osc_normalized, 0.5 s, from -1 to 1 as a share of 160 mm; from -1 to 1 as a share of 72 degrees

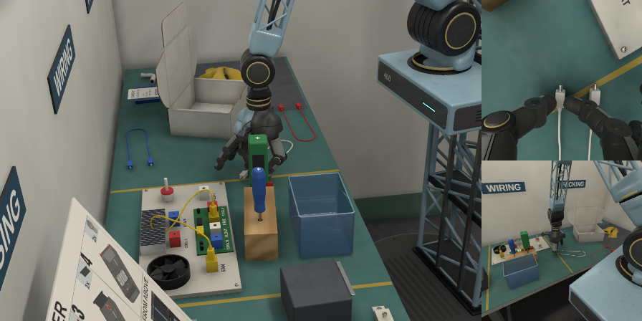R 554 -2 34, 1 2 -100, 68 -74 0, 8, tips 0 -19 175, 30 108 170, 0 12 178, -30 108 170. Base. Camera 1008 1406 893, -24 -84 -49, -95 30 -5

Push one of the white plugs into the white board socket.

[0.576, 0.141, 0.276, 0.047, -0.082, -0.320, 1.00, 0.000, 0.000, 0.000, 0.000, -0.040, 0.025, 0.000, 0.000, 0.000, 0.000, -0.040, 0.025, 0.000, 0.000, 0.000]
